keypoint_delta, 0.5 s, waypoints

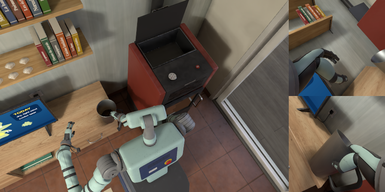R -107 1692 599, -17 98 14, -73 -22 65, 0, tips 14 38 101, 19 48 105, 6 45 103. L -353 1493 446, 10 73 67, 11 67 -74, 50, tips 12 -8 104, 20 -71 105, 5 -70 105. Camera 1810, 7 90 42, 100 -8 0

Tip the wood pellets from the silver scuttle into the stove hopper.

R528441478482496512481493508t503527482i498482492m498485491 L500500500500496502501502496t500499500i500500500m500500500
